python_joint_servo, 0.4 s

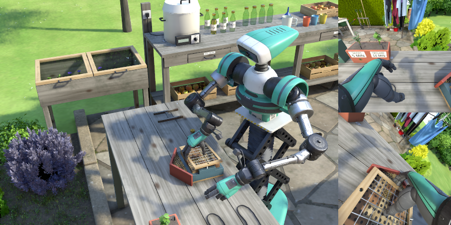R joints 60 12 -67 98 17 -109 77, 489 11 103, -4 -9 -100, 96 -30 -1, 81, tips 15 -5 125, 23 95 125, 6 88 125, -10 40 66, -21 39 59. L joints 49 57 -38 80 91 -52 15, 606 301 142, 1 -58 -81, -100 -1 -1, 73, tips 15 -2 124, 24 -91 126, 6 -91 125, -10 -40 66, -21 -39 59. Torso joints 279. Base. Camera 1414 1174 1263, -48 -71 -52, -82 57 -4
right.servo_j([1.040, 0.203, -1.161, 1.712, 0.303, -1.897, 1.340])
right.gripper.move(0.081)
right.move_thumb(0.015, -0.005, 0.125)
right.move_index(0.023, 0.095, 0.125)
right.move_middle(0.006, 0.088, 0.125)
right.move_ring(-0.010, 0.040, 0.066)
right.move_little(-0.021, 0.039, 0.059)
left.servo_j([0.856, 1.003, -0.666, 1.394, 1.593, -0.906, 0.265])
left.gripper.move(0.073)
left.move_thumb(0.015, -0.002, 0.124)
left.move_index(0.024, -0.091, 0.126)
left.move_middle(0.006, -0.091, 0.125)
left.move_ring(-0.010, -0.040, 0.066)
left.move_little(-0.021, -0.039, 0.059)
torso.move(0.279)
base.move(0.000, 0.000, 0.000)

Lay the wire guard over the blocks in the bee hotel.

right.servo_j([1.039, 0.203, -1.161, 1.712, 0.301, -1.897, 1.341])
right.gripper.move(0.079)
right.move_thumb(0.015, -0.007, 0.124)
right.move_index(0.024, 0.087, 0.125)
left.move_ring(-0.010, -0.040, 0.065)
left.move_little(-0.021, -0.039, 0.060)
